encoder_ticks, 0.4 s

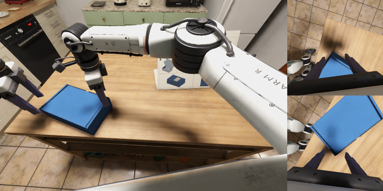R joints 94 -14 -99 53 -80 84 -37, 484 119 954, 0 0 -100, 98 22 0, 84. L joints 93 63 -95 88 91 -87 -52, 489 403 955, 1 0 -100, 97 22 1, 84. Torso joints 396. Base. Head -9 52. Camera 145 -11 1358, 61 -9 -78, -15 -99 0
3121,1889,919,2652,1134,3005,1631,84,3104,2770,967,3051,3085,1057,1451,84,396,0,0,2048,1950,2636

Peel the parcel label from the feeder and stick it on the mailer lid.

3150,1889,939,2646,1149,3035,1626,84,3131,2766,986,3044,3097,1008,1449,84,396,0,0,2048,1949,2636
